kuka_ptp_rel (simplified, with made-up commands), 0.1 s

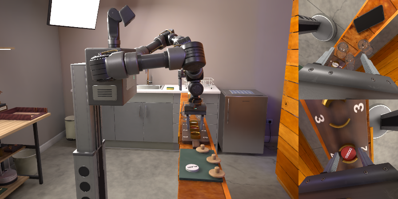R joints 99 -2 -113 94 -66 7 96, 475 -4 1036, 0 0 -100, -100 1 0, 59. L joints 128 44 -121 124 -73 20 100, 439 311 1198, 0 0 -100, 91 41 0, 82. Torso joints 881. Base. Camera 399 -1245 1431, -13 97 -19, 99 13 -1

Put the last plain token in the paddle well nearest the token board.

R: PTP_REL {A1 1.41, A2 2.40, A3 0.50, A4 2.83, A5 -0.36, A6 0.42, A7 0.27}
L: PTP_REL {A1 -0.09, A2 -0.17, A3 0.04, A4 0.02, A5 0.06, A6 -0.06, A7 0.19}
